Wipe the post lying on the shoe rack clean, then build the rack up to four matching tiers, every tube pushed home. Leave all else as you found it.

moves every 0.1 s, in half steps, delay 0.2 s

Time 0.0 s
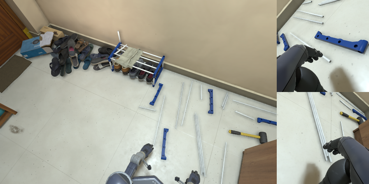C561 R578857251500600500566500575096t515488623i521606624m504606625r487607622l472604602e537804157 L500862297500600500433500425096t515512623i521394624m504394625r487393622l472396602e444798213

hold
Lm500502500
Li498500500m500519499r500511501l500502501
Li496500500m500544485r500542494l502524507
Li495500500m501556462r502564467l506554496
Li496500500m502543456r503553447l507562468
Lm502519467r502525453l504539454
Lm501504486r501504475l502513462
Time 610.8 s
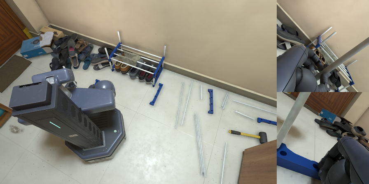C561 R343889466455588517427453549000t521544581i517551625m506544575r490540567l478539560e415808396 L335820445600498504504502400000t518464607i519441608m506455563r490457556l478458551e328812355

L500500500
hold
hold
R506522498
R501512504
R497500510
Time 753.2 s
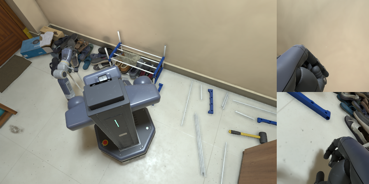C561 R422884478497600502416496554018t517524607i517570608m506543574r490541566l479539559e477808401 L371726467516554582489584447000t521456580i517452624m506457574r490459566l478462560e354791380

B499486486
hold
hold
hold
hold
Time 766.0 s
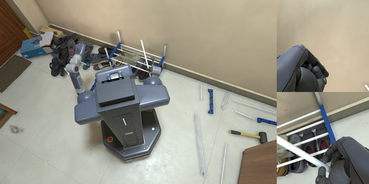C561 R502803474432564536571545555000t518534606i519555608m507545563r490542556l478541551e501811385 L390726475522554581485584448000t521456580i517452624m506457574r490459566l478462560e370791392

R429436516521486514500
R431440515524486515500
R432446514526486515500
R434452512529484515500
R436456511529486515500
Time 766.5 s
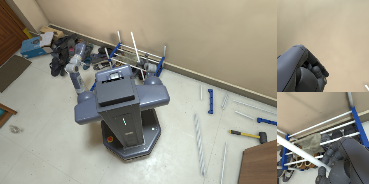C561 R482785479419546536556540572000t518534606i519555608m507545563r490542556l478541551e494809391 L390726475522554581485584448000t521456580i517452624m506457574r490459566l478462560e370791392

R436456511529486515500
R436454511532486516500
R436456511532486516500
R436456511531486514500
R434456512531486514500
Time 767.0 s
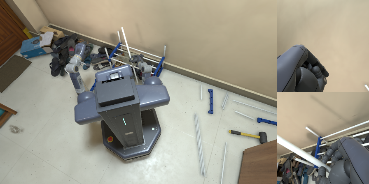C561 R463772482409524534539524589000t518534606i519555608m507545563r490542556l478541551e495810387 L390726475522554581485584448000t521456580i517452624m506457574r490459566l478462560e370791392

R437458513529486515500
R444462512526488515500
R459470509520492510500
R472480503513494508500
R487490502
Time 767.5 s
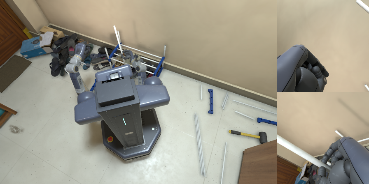C561 R445760486403504525526503597000t518534606i519555608m507545563r490542556l478541551e494810388 L390726475522554581485584448000t521456580i517452624m506457574r490459566l478462560e370791392

R497496500503500500500t502516491i505479484
R502498499
hold
hold
hold
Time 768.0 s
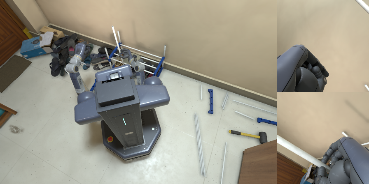C561 R443758486403501524524499597000t518534606i519554608m507545563r490542556l478541551e492809389 L390726475522554581485584448000t521456580i517452624m506457574r490459566l478462560e370791392

R502498499
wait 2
B502502504
B508505516
B516511533
B523516549
R499500498 B528520559
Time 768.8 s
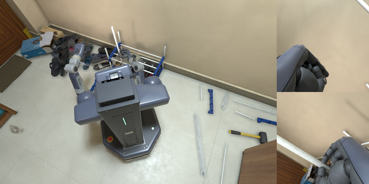C561 R439757486402500522522499598000t518534606i519554608m507545563r490542556l478541551e490809390 L386725475521554582486584448000t521456580i517452624m506457574r490459566l478462560e368791392

B530521564
B530521563
B527519557
B522515546
B514509531
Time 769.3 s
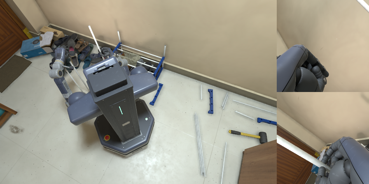C561 R395758489400501500500500600000t518534606i519554608m507545563r490542556l478541551e467809407 L346726466502554584498584446000t521456580i517452624m506457574r490459566l478462560e347792381

B506504514
hold
hold
hold
hold
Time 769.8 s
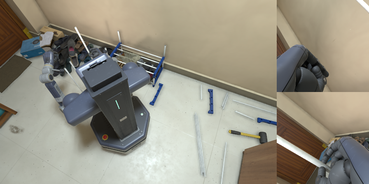C561 R376758487400500490490499600000t518534606i519554608m507545563r490542556l478541551e455809412 L329725459494554584503584446000t521456580i517452624m506457574r490459566l478462560e338791375

hold
hold
R495514506496504501500 L493512500496498501500
R485534516490506503500 L482528503492498503500
R473558528485510506500 L468550504488496504500
R467578535480516507500 L456568505482494503500
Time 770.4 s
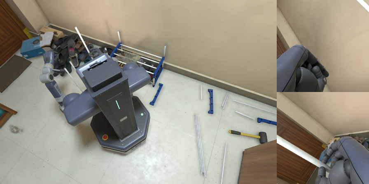C561 R375759488400500491491501600000t518534606i519554608m507545563r490542556l478541551e455810412 L329727460494555583503583445000t521456580i517452624m506457574r490459566l478462560e338792375

R462588539478518507500 L452582506478494504500
R461588542476518508500 L452586506476494505500
R460588543476518508500 L457590503476496505500
R461588542476518508500 L462592499476498505500
R462588539478516507500 L466596495476500505500
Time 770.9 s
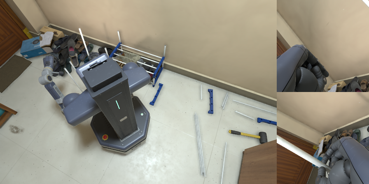C561 R366780498400493505504519598000t518534606i519554608m507545563r490542556l478541551e455810410 L317747461488568572503573432000t521456580i517452624m506457574r490459566l478462560e341796370

R465586537479516506500 L472598493476502505500
R475578529484512505500 L477598490475504504500
R485568516490508503500 L482598486475504504500
R496550511 L488598484477506503500
R500532503 L493598480477508503500
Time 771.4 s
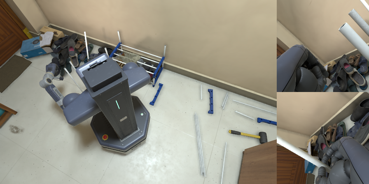C561 R356804509403489521515538591000t518534606i519554608m507545563r490542556l478541551e446806410 L307774459485582555500556417000t521456580i517452624m506457574r490459566l478462560e346800365

R503516500 L496598478477510503500e513510480
L500598477477510503500
L507598472477512500500
R500498500 L513596470479514499500
L516594468480514497500
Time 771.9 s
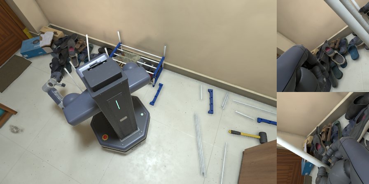C561 R355812510403489523517540590000t518534606i519554608m507545563r490542556l478541551e447807413 L305803453487592537492536407000t521456580i517452624m506457574r490459566l478462560e351803360

L521594464480516497500
Rt501516491i505479483 L525592463482516499500
L528590461482516499500
L534586459482518496500
L537584457485520494500
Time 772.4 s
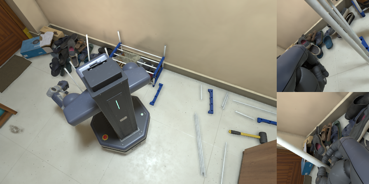C561 R355812510403490523517540590000t517534606i519554608m507545563r490542556l478541551e447807413 L311830443493598521478519404000t521456580i517452624m506457574r490459566l478462560e357806357

L539580458485520494500
L538572461485518494500
L527552469489514496500
L517534480493508498500
L510516490497504500500
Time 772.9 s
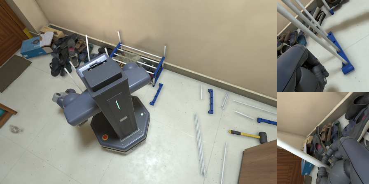C561 R355812510403490523517540590000t517534606i519554608m507545563r490542556l478541551e447807413 L321853431500600507462506408000t521456580i517452624m506457574r490459566l478462560e364809355

hold
L500498500
hold
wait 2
L500496500
hold
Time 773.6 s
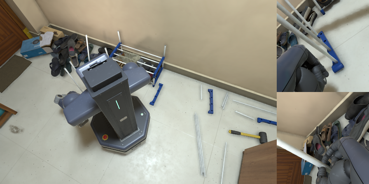C561 R355812510403490523517540590000t517534606i519554608m507545563r490542556l478541551e447807413 L323858428501600504458504409000t521456580i517452624m506457574r490459566l478462560e365809354

hold
hold
R501512494
R502526489
R502540486
R501544484
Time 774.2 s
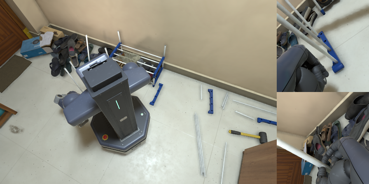C561 R355813510403490523517540590000t517534606i519554608m507545563r490542556l478541551e447807413 L323858428501600504458504409000t521456580i517452624m506457574r490459566l478462560e365809354

R502540489
R501526492
R502512496
R502504499
hold
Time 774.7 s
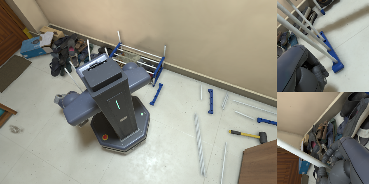C561 R355823507403489523517540590000t517534606i519554608m507545563r490542556l478541551e453809415 L323858428501600504458504409000t521456580i517452624m506457574r490459566l478462560e365809354

hold
R500500500
R502504499
R502506499
R502508499
